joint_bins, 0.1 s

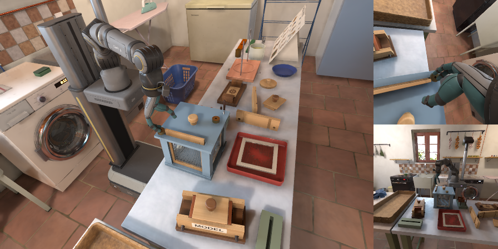R joints 46 47 33 55 -28 86 123, 522 -264 227, 42 32 -85, -68 -51 -53, 56, tips 13 8 105, 23 78 105, 5 74 106. Torso joints 571. Base. Camera 831 -668 659, -37 64 -67, 90 42 -10

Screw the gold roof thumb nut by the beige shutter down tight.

136 129 139 131 120 125 85 161 128 128 128 128 127 128 128 128 128 128 128 128 128
